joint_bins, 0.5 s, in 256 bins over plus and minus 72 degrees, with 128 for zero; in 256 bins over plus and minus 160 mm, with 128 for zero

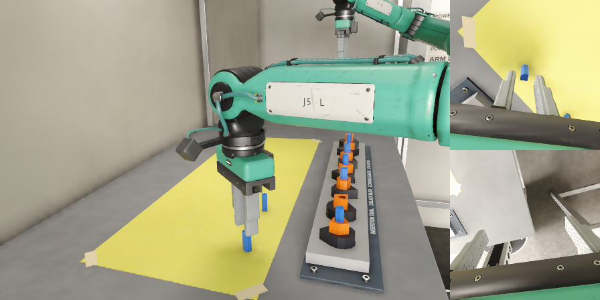R joints 115 65 -88 112 -71 108 -129, 480 -344 267, 0 0 -100, 0 -100 0, 110. L joints 76 83 -76 99 88 -89 65, 504 560 52, 0 0 -100, 75 -66 0, 27. Torso joints 570. Base. Camera 309 1012 326, 43 -86 -29, -90 -43 -5

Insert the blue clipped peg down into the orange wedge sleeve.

128 128 128 128 128 128 128 255 125 128 127 128 127 132 129 0 128 128 128 128
